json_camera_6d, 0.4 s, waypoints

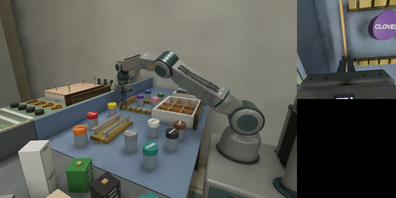R -162 18 1011, -2 95 30, 91 14 -39, 5. Base. Camera 363, 2 -95 -30
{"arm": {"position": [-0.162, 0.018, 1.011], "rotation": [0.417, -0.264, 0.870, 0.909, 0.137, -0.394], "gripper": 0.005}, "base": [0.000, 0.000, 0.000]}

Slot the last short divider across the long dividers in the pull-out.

{"arm": {"position": [-0.157, -0.033, 0.996], "rotation": [0.393, -0.267, 0.880, 0.920, 0.130, -0.371], "gripper": 0.000}, "base": [0.000, 0.000, 0.000]}
